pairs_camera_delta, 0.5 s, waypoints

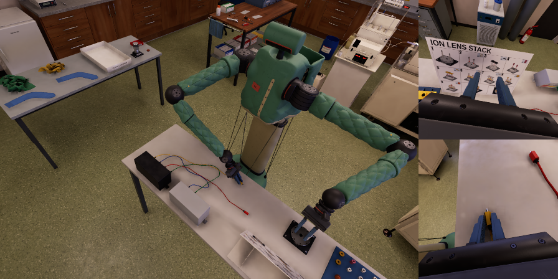R 206 282 1516, 48 83 30, -62 56 -55, 14. L 405 417 996, -60 79 15, -67 -60 44, 36. Base. Camera 1326, 8 -65 -75

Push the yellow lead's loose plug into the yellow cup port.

R: position x=-2 y=-15 z=-21 rotation rx=-0.2 ry=+2.8 rz=+3.3 grip=-14 | L: position x=+0 y=+1 z=+0
